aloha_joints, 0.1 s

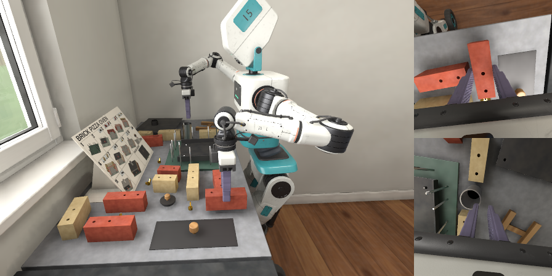R joints 130 47 -122 113 -66 79 56, 410 -220 139, 0 0 -100, -1 -100 0, 22. L joints 105 110 -97 124 90 -99 14, 256 485 71, 0 0 -100, 1 100 0, 44. Torso joints 355. Base. Camera 321 1106 521, -1 -93 -37, -100 3 -3
[1.840, 1.928, -1.697, 2.172, 1.566, -1.729, 0.239, 0.34, 2.269, 0.820, -2.138, 1.971, -1.153, 1.384, 0.984, 0.17, 0.355, 0.000, 0.000, 0.000]

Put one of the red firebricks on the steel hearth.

[1.878, 1.864, -1.568, 2.150, 1.662, -1.869, 0.271, 0.26, 2.272, 0.821, -2.136, 1.969, -1.150, 1.388, 0.981, 0.17, 0.353, 0.000, 0.000, 0.000]
